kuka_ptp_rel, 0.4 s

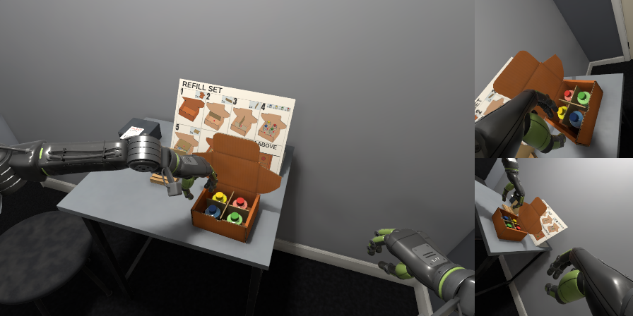R joints -3 136 -34 104 44 38 60, 443 -435 993, 38 13 -92, 75 54 38, 13, tips 15 33 125, 24 61 125, 6 61 126, -10 40 66, -21 39 60. L joints 96 28 -89 97 70 -59 34, 545 3 940, 12 0 -99, -76 65 -9, 40, tips 15 -17 125, 24 -75 126, 6 -70 126, -10 -40 66, -21 -39 60. Torso joints 321. Base. Camera 76 -218 1506, 73 19 -65, 28 -96 3

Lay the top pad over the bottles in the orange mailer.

R: PTP_REL {A1 -0.16, A2 -0.30, A3 0.06, A4 -0.07, A5 -0.04, A6 -0.13, A7 -0.18}
R: GRIP(13.1)
L: PTP_REL {A1 -0.78, A2 7.24, A3 0.51, A4 3.07, A5 -2.35, A6 -1.87, A7 4.39}
L: GRIP(23.1)
L: SET_thumb({thumb_x -0.1, thumb_y -6.0, thumb_z 0.1})
L: SET_index({index_x 0.1, index_y 5.9, index_z 0.2})
L: SET_middle({middle_x 0.0, middle_y 1.6, middle_z 0.1})
SET_torso({t1 1.6})
